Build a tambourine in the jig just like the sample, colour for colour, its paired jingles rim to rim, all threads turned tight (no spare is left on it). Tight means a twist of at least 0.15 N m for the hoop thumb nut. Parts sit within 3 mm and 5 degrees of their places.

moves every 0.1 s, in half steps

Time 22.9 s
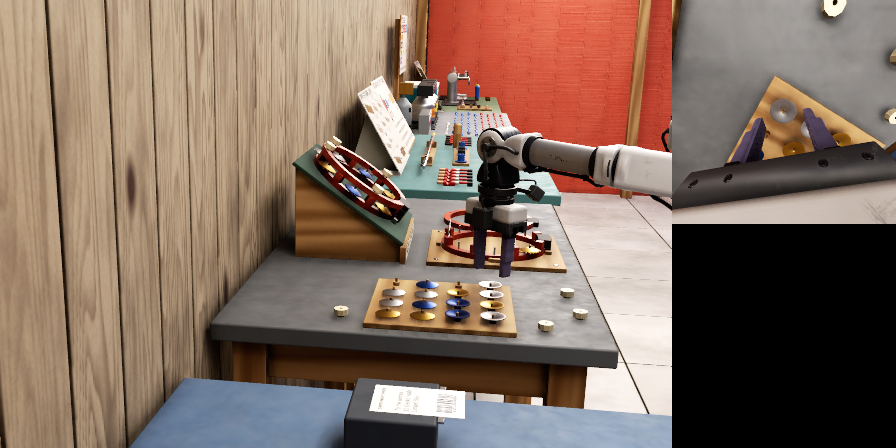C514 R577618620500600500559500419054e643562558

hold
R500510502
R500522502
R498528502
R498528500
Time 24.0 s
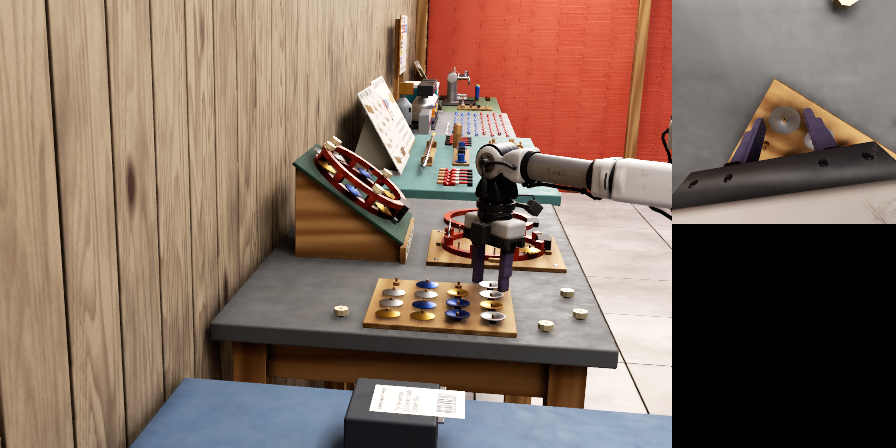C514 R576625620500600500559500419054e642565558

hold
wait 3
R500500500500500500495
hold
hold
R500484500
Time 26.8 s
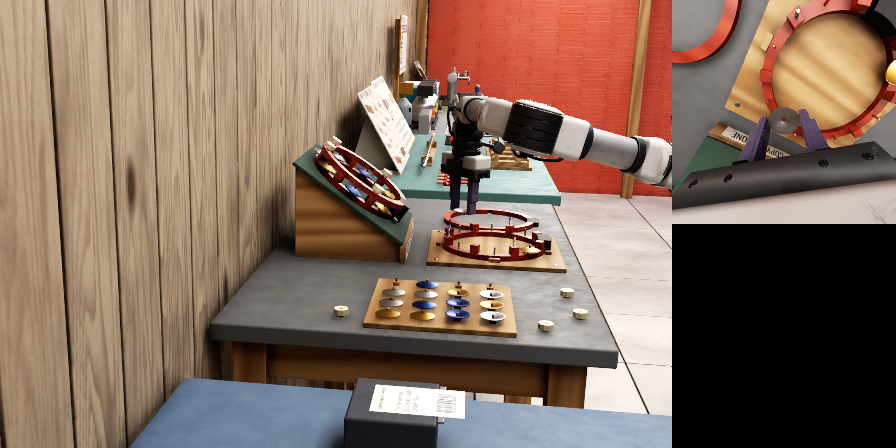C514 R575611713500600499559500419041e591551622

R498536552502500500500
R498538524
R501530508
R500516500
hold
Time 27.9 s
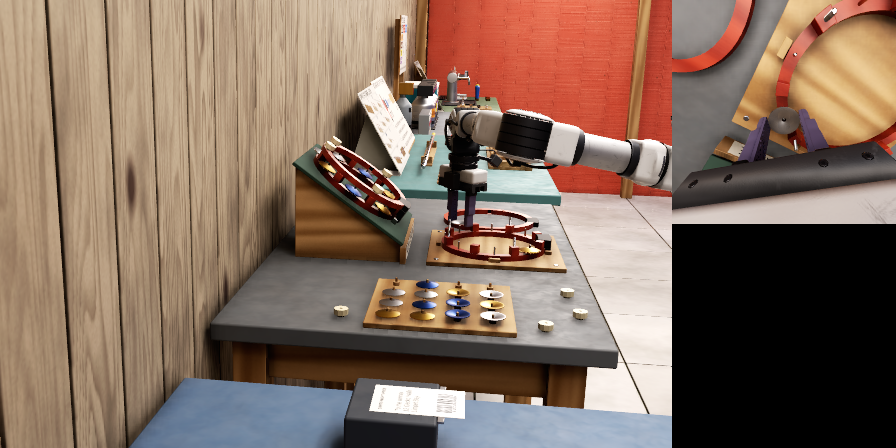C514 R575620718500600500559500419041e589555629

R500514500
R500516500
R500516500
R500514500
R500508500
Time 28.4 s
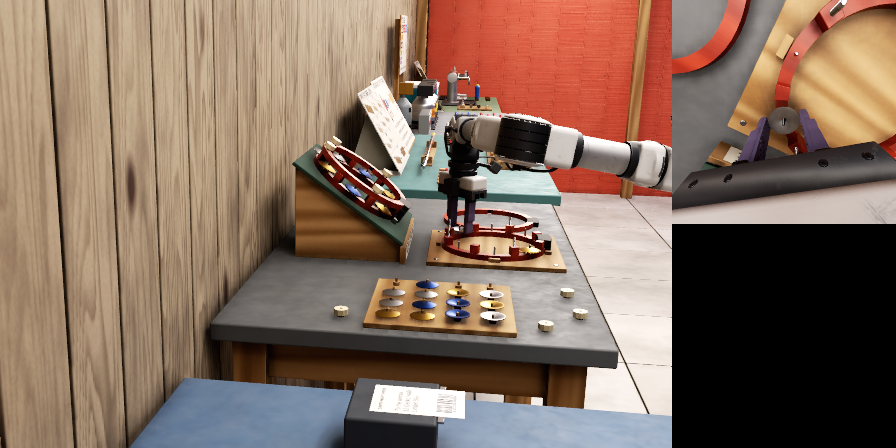C514 R575623718500600500559500419041e588557629

R500504500
hold
hold
R500498500500500500513
hold
R500500500
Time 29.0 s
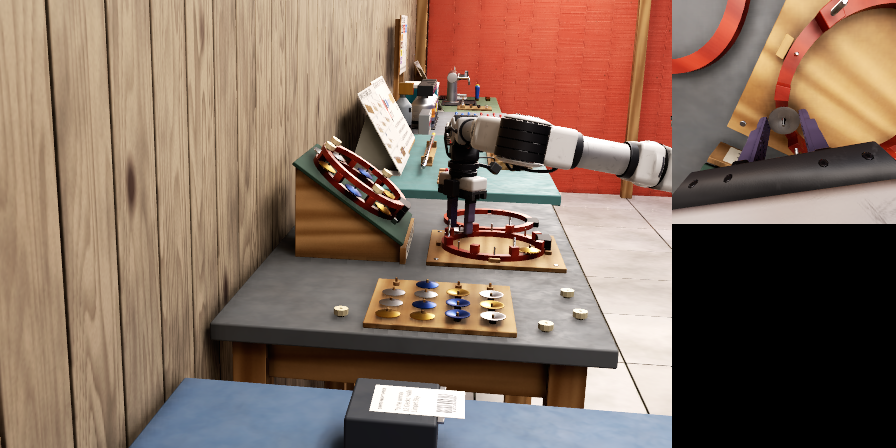C514 R575624718500600500559500419041e588558629

hold
hold
hold
R500496500
R500474500
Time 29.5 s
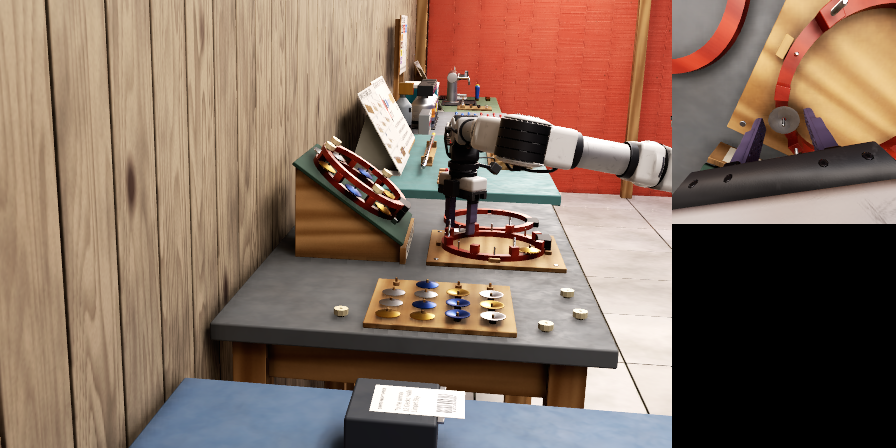C514 R575624718500600500559500419054e588557629

R500452496
R492438473
R484440445
R476462418
R473488400
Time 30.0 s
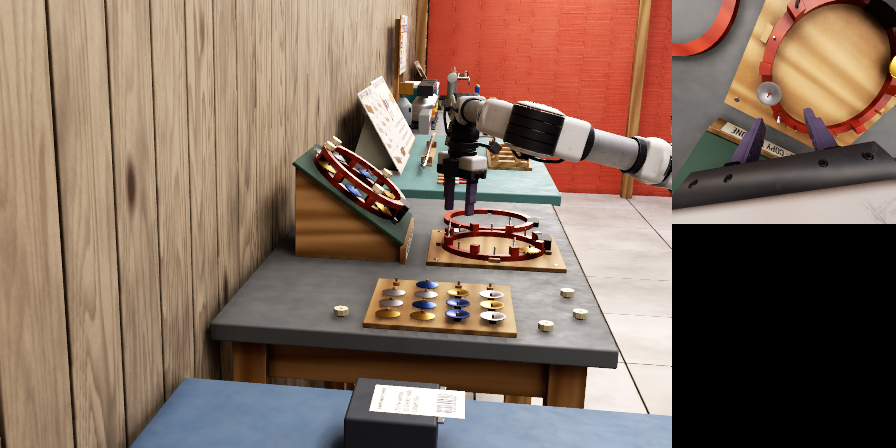C514 R573611710500600500559501419054e592551619

R470500392
R470502392
R470500392
R470500394
R468500394
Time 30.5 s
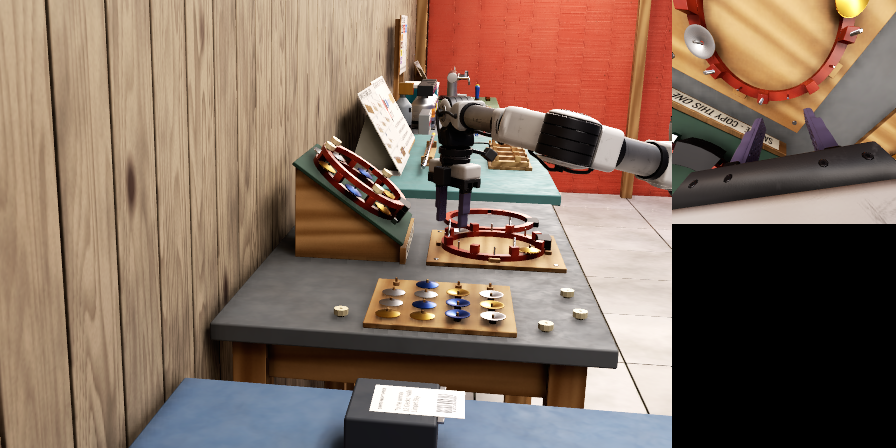C514 R564610678500600501559501419054e601553595

R470500392498500500500
R470500392
R470500392
R470500392
R470500392
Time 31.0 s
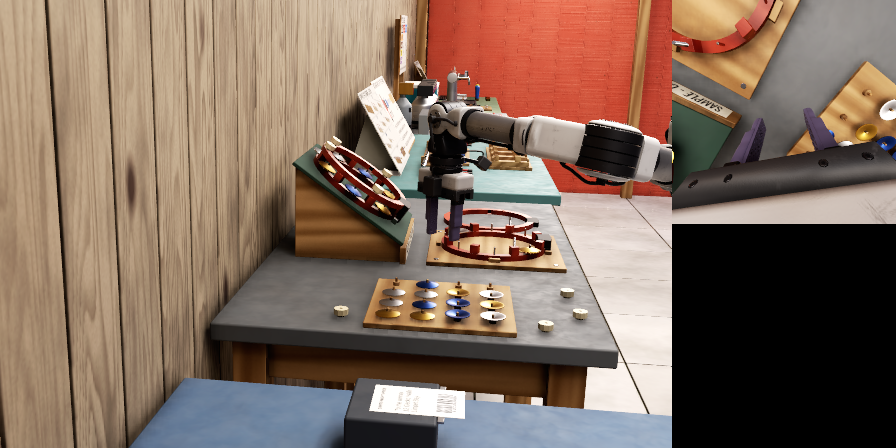C514 R557610652500600500559500419054e613555579

R468500394
R468500394
R470502392
R472506394
R475522410
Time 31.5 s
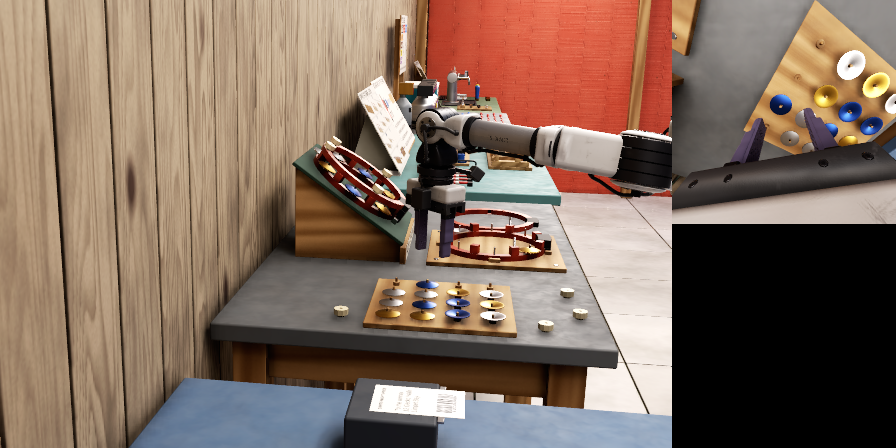C514 R549611620500600501559500419054e623557569

R479538429
R487544457
R495540482
R498522496
hold
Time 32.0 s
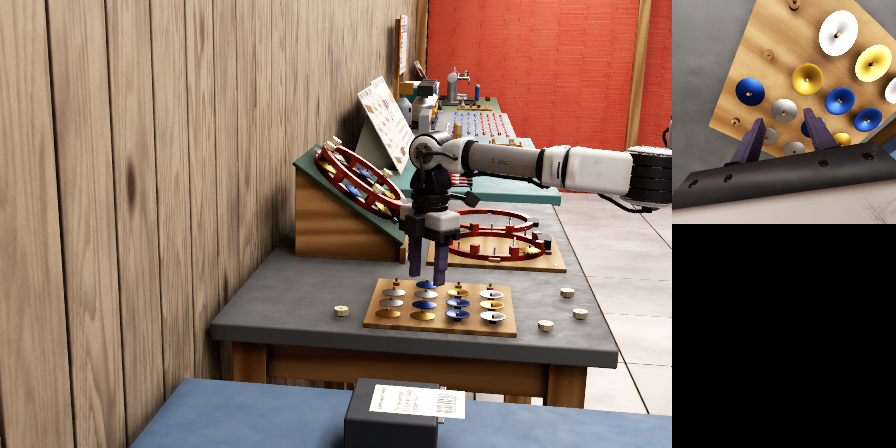C514 R546620609500600500559500419054e625562567

hold
R500510502
R500522502
R500528500
R500526500
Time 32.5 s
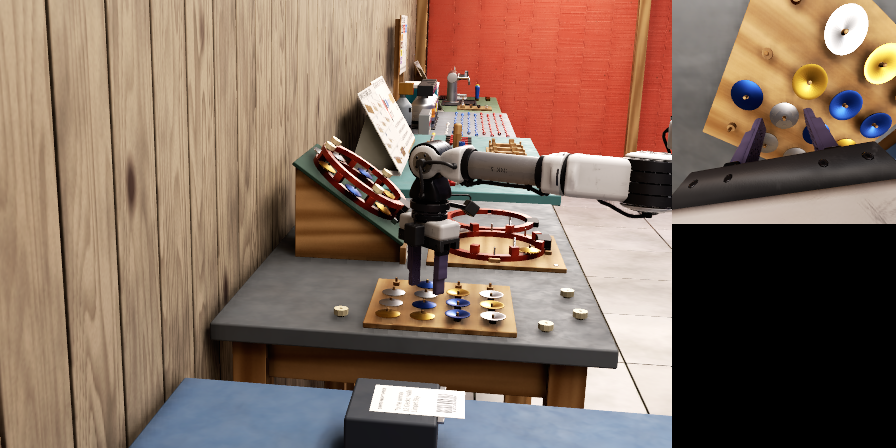C514 R546624610500600500559500419054e625564567

R500520500
R500514500
hold
R500502500
R500500500500500500483
hold
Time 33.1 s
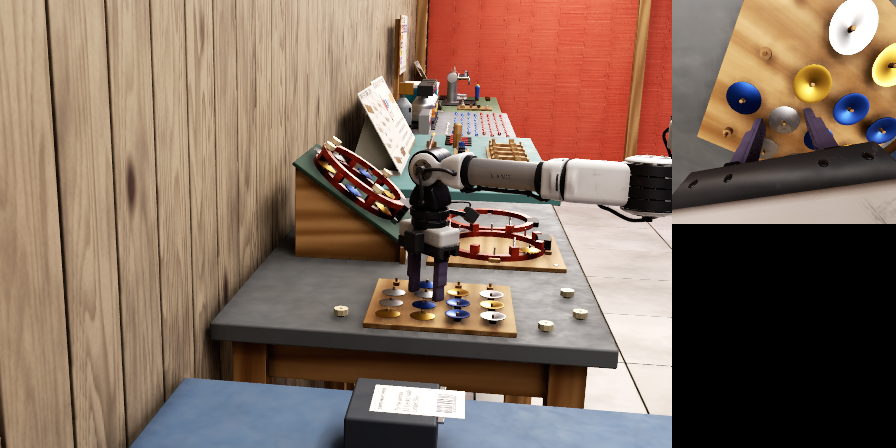C514 R546627610500600500559500419054e625566567

hold
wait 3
R500500500500500500495
hold
hold
R500484500
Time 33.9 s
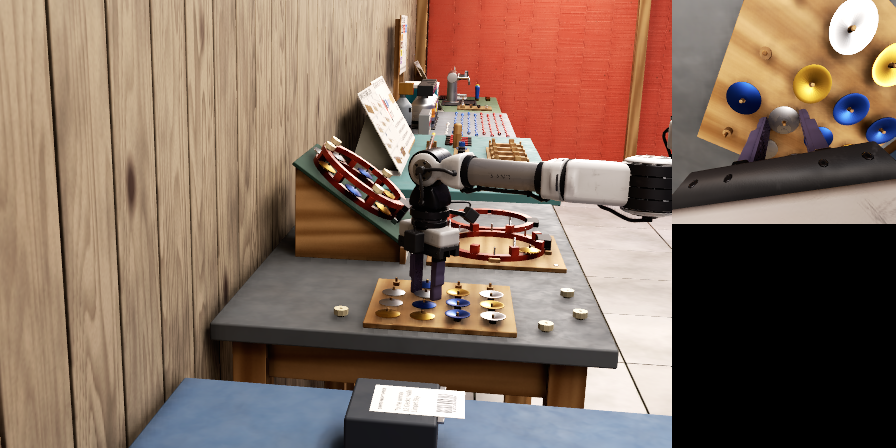C514 R546627610500600500559500419041e625566567

R500464502
R503440508
R506426522
R516438553
R524462584
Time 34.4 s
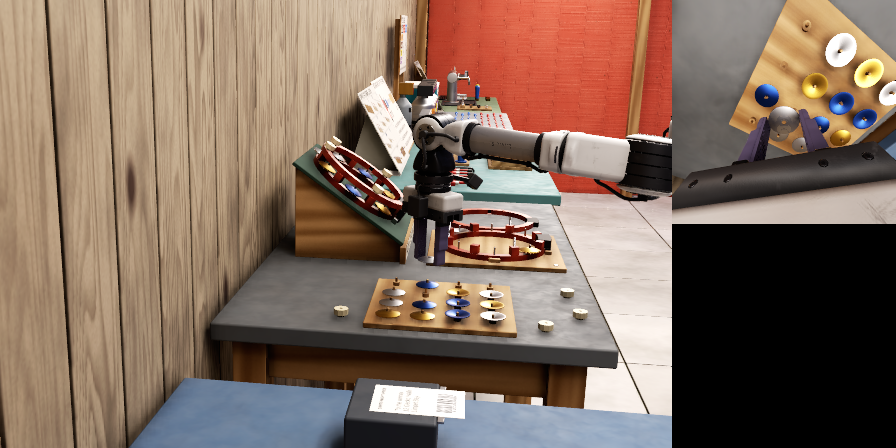C514 R548612618500600500559500419041e624558568

R529484600
R530494606
R530500606
R530500606
R530500606
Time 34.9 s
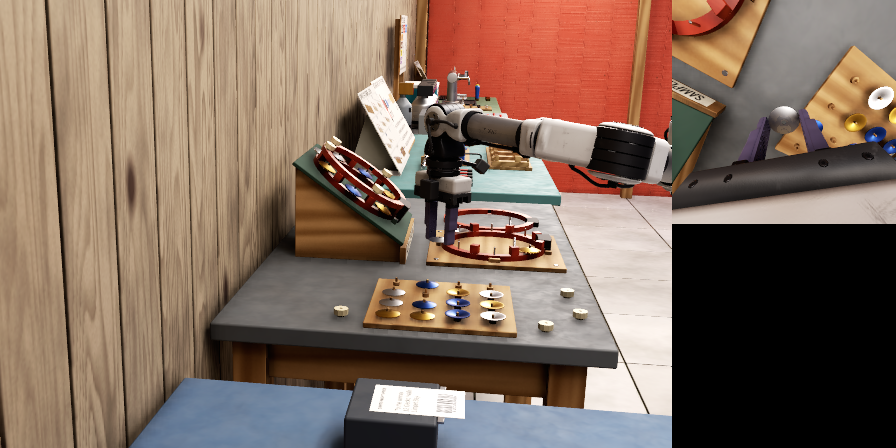C514 R556610646500600500559500419041e616555577

R530500606
R530502606
R530502606
R528500606
R530498606
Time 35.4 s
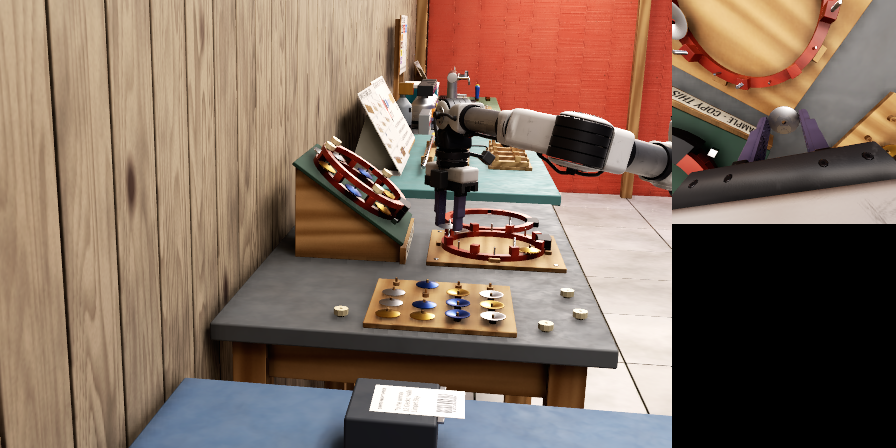C514 R563610675500600499559500419041e603553592

R530500606
R530500606
R530500606
R530500606
R530500606502500500500
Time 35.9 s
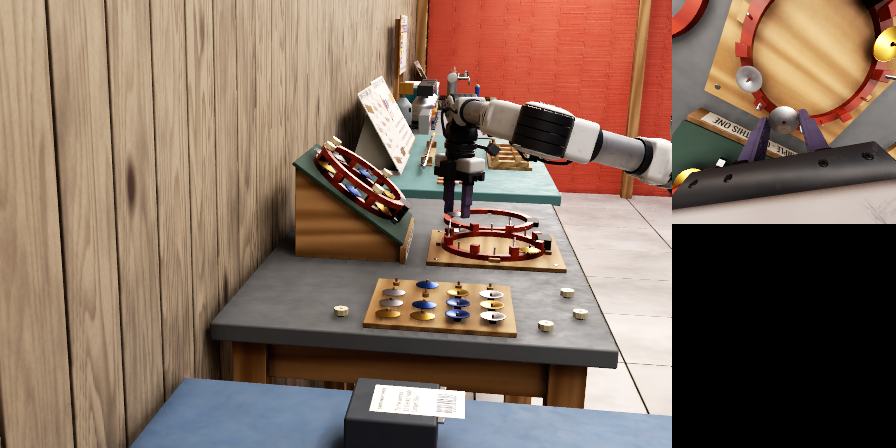C514 R571610704500600499559499419041e593551614

R527504600
R519524575
R513546545
R505546520
R502532506
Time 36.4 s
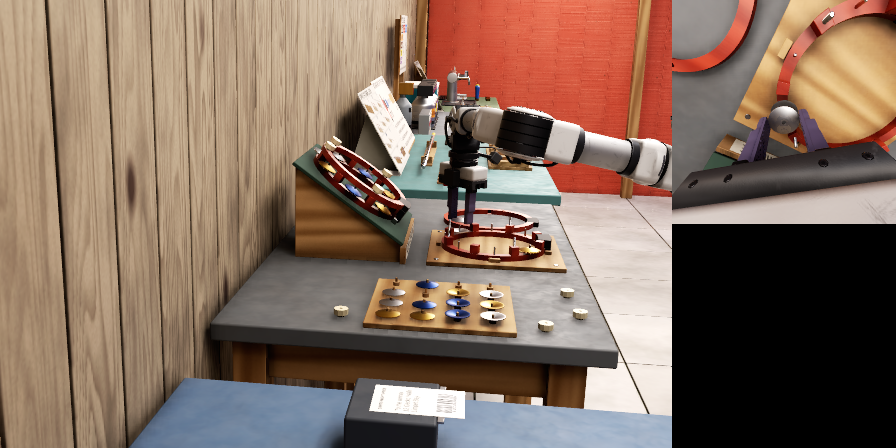C514 R575618718500600500559500419041e589554629

R500516500
hold
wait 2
R500502498
R500506498
R500512500
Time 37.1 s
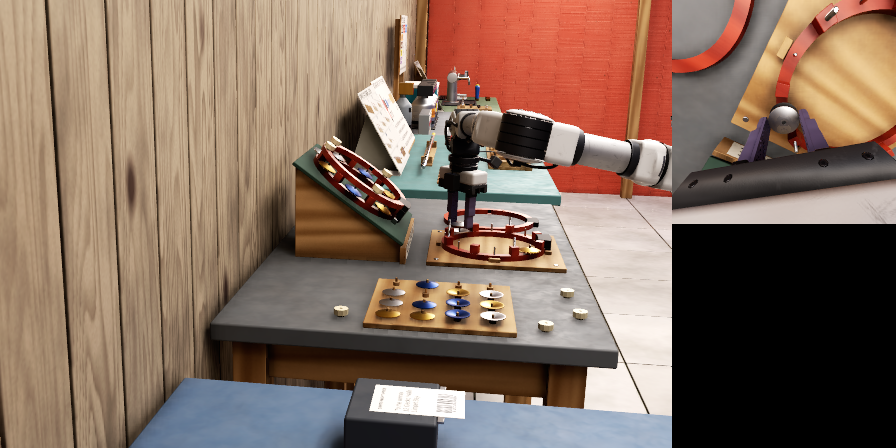C514 R575620718500600500559500419041e589556629

R500514500
R500510500
hold
R500502500
hold
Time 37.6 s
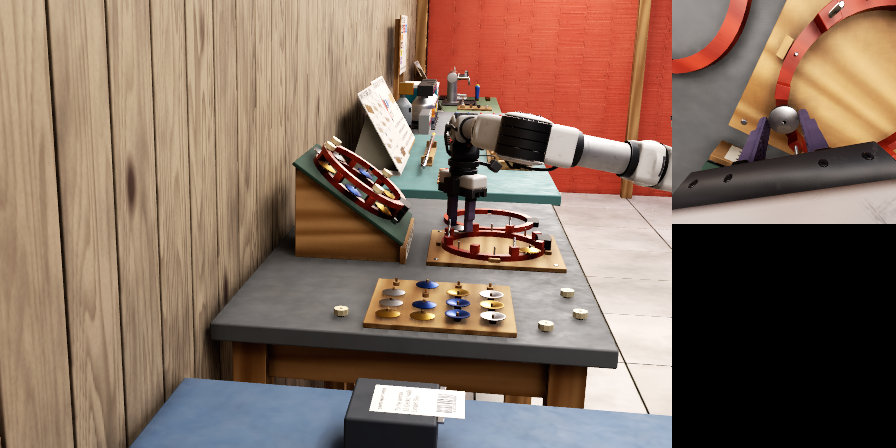C514 R575622718500600500559500419041e588557629

hold
hold
R500498500500500500513
hold
hold
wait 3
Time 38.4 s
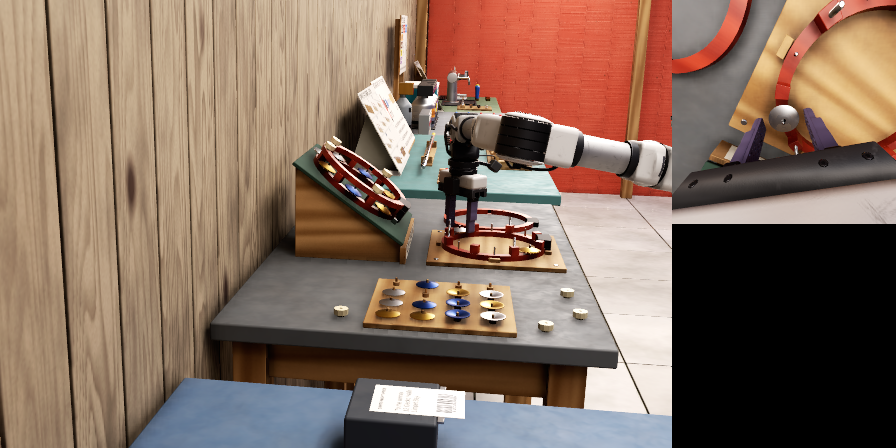C514 R575622718500600500559500419054e589557629

R500488500
R500464500
R499446482500498500500
R499442452
R499456424
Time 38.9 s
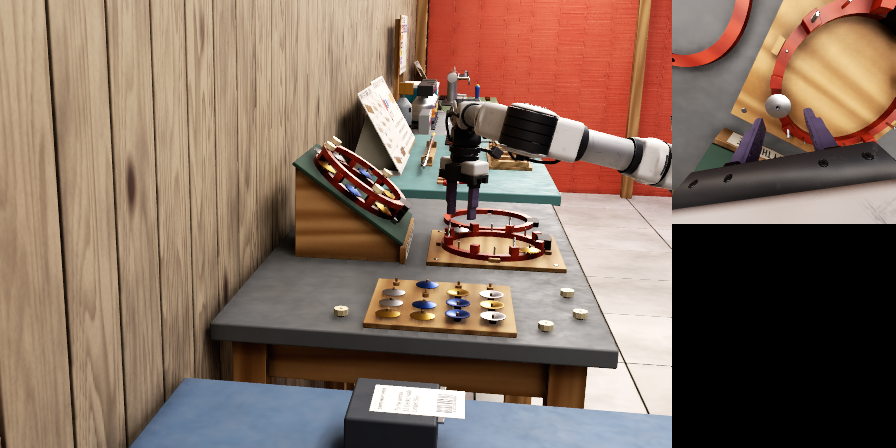C514 R575613713500600500560500420054e590552624

R499480404
R498496394
R498502390
R498502390498498500500e543510403
R498500390
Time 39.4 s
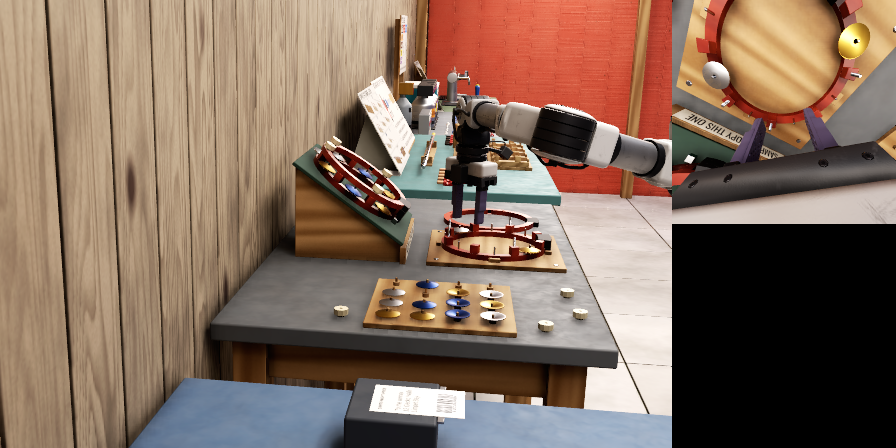C514 R575610688500600501560501420054e600551598

R498500390
R498500392
R498500392500498500500
R498500390
R500500390
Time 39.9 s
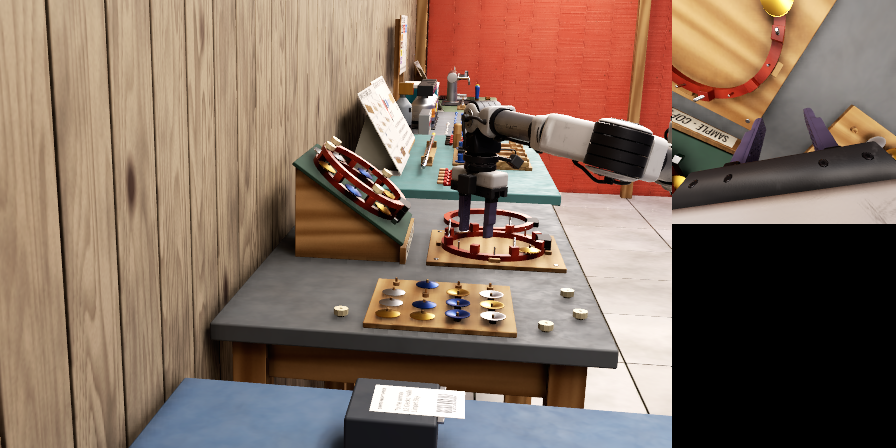C514 R575610656500600501561501421054e617554576

R498500390
R498502390498498500500
R498502392
R500500392
R498500390
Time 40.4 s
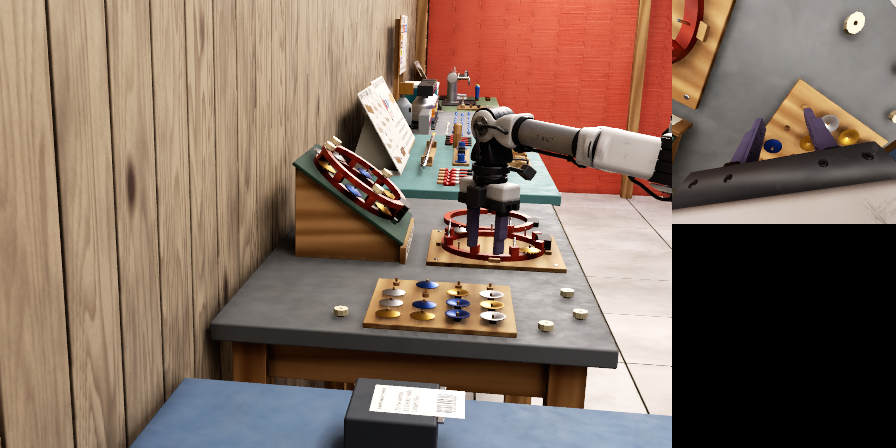C514 R575610629500600501562501421054e637557561

R499508396
R498522410498498500500
R499532436
R499536464
R499530488
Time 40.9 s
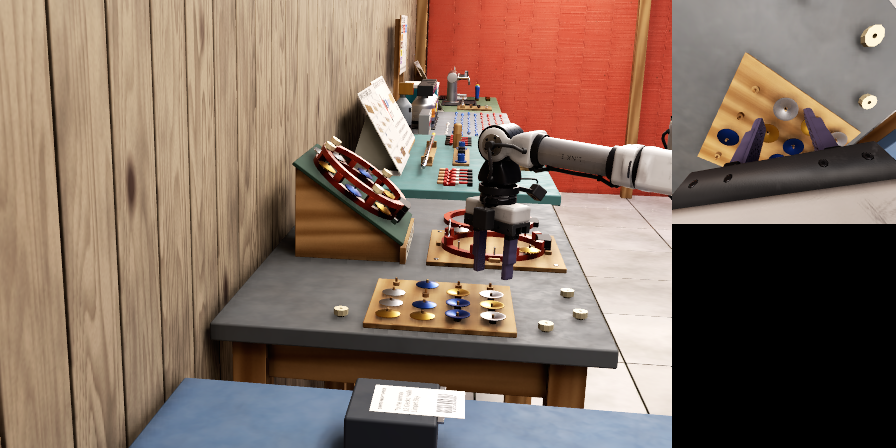C514 R575616606500600500562500422054e649562555

hold
R500502500
hold
R500500500
R500506500
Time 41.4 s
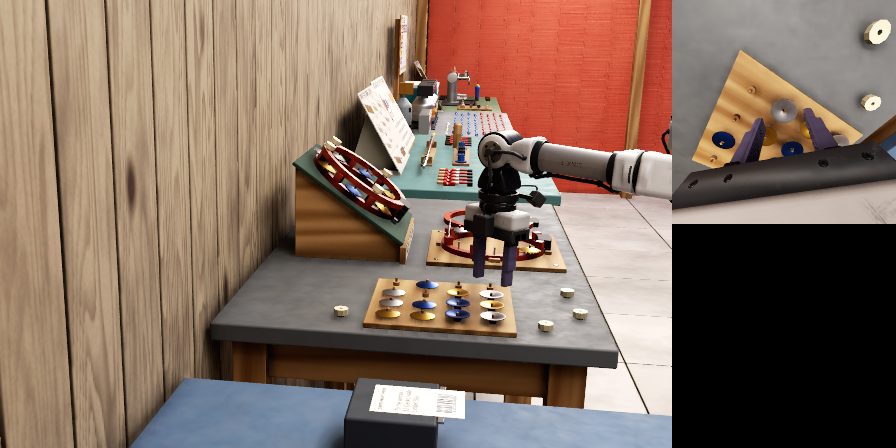C514 R574618605499600500562500422054e650563555

R500516500
R500524500
R500528500
R500526500
R500518500
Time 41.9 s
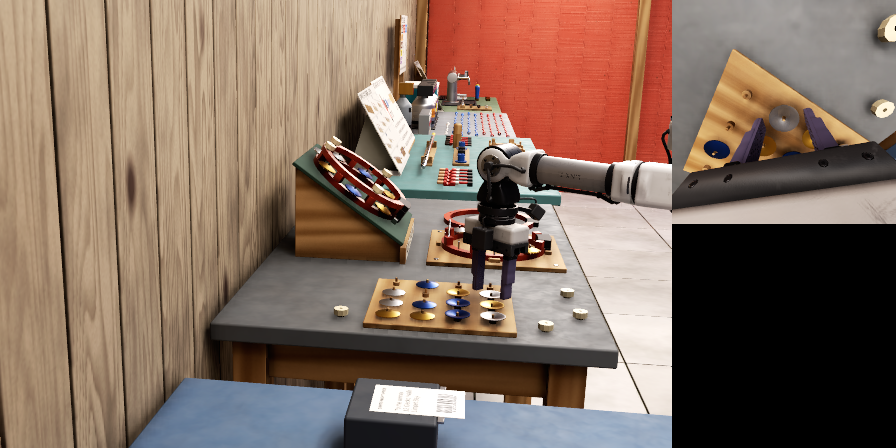C514 R574624605500600500562500422054e649566555

R500510500
hold
hold
R500500500500498500483
hold
